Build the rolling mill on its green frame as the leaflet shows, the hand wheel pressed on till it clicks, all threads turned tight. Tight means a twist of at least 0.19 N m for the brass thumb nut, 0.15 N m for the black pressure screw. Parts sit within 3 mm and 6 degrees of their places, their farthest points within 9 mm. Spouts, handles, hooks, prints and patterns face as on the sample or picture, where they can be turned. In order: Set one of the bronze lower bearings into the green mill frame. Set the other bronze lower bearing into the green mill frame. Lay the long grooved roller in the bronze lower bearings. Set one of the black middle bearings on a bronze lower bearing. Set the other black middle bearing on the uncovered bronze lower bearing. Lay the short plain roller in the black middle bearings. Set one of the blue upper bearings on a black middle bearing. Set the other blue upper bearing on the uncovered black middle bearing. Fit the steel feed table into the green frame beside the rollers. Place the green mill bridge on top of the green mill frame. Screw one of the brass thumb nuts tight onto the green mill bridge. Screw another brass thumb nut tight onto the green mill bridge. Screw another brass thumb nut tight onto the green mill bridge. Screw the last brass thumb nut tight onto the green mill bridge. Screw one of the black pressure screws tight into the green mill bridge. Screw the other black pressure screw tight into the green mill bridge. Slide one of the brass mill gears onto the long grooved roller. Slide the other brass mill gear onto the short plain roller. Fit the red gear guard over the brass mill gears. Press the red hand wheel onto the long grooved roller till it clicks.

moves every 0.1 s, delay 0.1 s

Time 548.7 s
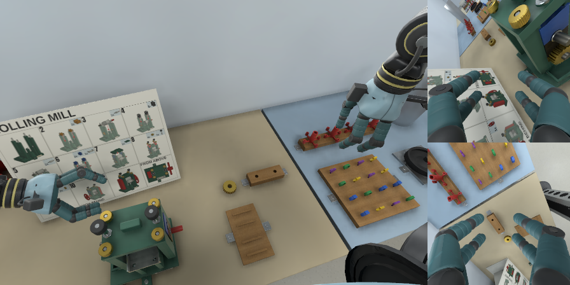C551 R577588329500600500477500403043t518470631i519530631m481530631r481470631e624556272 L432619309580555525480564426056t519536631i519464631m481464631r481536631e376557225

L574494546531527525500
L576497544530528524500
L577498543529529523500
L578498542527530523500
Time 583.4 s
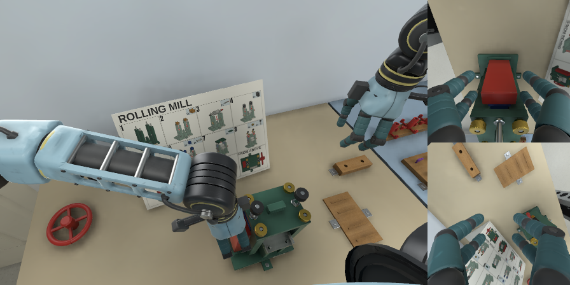C551 R577587328500600500477500403043t518470631i519530631m481530631r481470631e623555272 L510616287517598505471500596072t519544631i519456631m481456631r481543631e425549286

L493455496
hold
L498489498
hold
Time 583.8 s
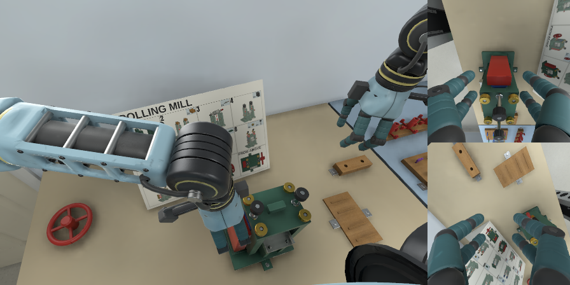C551 R577586328500600500477500403043t518470631i519530631m481530631r481470631e623555272 L508602287517598505471500596072t519544631i519456631m481456631r481543631e422542284

hold
hold
B500500501
L499500498 B499500508
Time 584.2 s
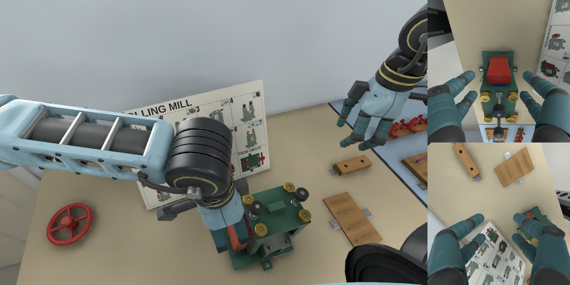C551 R577586328500600500477500403043t518470631i519530631m481530631r481470631e623555272 L507601287517598505471500596072t519544631i519456631m481456631r481543631e422542284

B496501520
B494502535
B492502548
B490502559
